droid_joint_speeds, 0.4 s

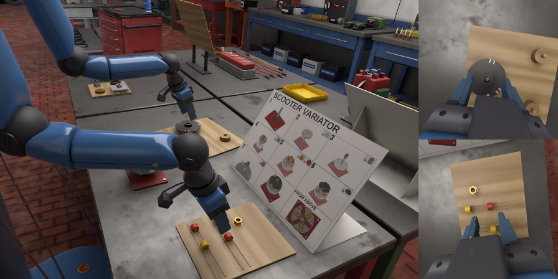R joints 16 4 87 11 -74 -31, 524 -299 82, 34 9 -94, 23 -97 -1, 42. L joints 9 10 81 -3 -71 11, 563 307 84, 32 11 -94, 33 -94 0, 60. Torso joints 815. Base. Camera 355 -810 599, 23 84 -49, 97 -24 4

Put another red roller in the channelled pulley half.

[0.01, 0.04, -0.18, 0.01, 0.14, -0.03, 0.52, 0.00, 0.00, 0.00, 0.00, 0.00, 0.00, 0.36, 0.000, 0.000, 0.000, 0.000]
